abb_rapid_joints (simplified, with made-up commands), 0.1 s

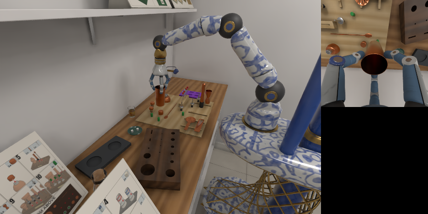R joints -11 33 1 78 -1 68 -60, 581 110 221, 2 0 -100, 29 96 0, 53, tips 0 -35 146, 30 17 147, -30 17 146. Torso joints 532. Base. Camera 58 852 616, 50 -71 -49, -82 -57 -1
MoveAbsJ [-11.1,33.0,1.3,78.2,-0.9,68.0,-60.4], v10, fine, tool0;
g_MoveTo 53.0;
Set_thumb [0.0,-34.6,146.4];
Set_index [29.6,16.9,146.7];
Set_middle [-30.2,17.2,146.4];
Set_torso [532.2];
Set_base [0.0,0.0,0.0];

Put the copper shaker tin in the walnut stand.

MoveAbsJ [-17.0,30.2,0.8,80.7,-0.3,68.4,-47.7], v300, fine, tool0;
g_MoveTo 38.5;
Set_thumb [0.0,-24.6,143.1];
Set_index [15.2,8.3,141.9];
Set_middle [-15.7,8.7,141.7];
Set_base [0.1,-0.1,0.0];
